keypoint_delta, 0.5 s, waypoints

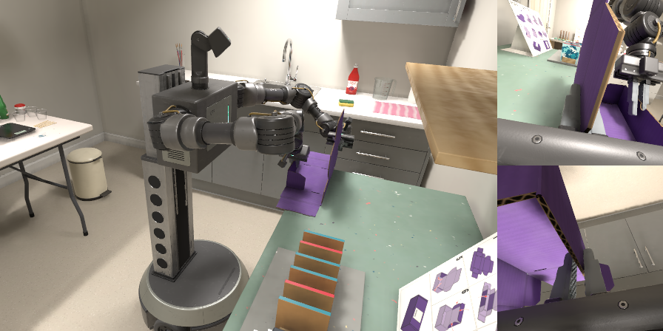R 217 576 1178, 21 81 55, -93 -1 37, 11. L 391 512 1223, -36 -5 -93, -93 1 36, 3. Base. Camera 1491, 2 45 89, 100 -5 0

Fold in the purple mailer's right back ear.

R495480480518500493482500507 L500502500504504498496504502 B500500500
